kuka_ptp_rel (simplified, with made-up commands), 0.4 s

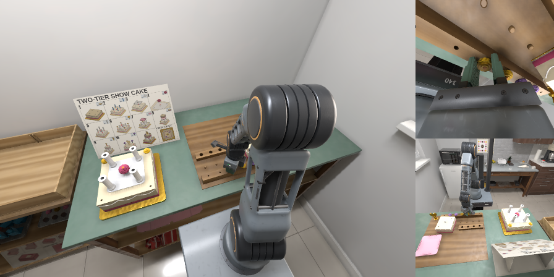R joints 17 11 140 0 30 -62, 337 -82 57, -1 1 -100, 70 -71 -1, 27. Torso joints 457. Base. Camera 14 141 683, 63 -21 -75, -32 -95 0

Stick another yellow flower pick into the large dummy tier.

PTP_REL {A1 -0.01, A2 -3.76, A3 -0.33, A4 -0.08, A5 3.61, A6 0.10}
GRIP(20.7)
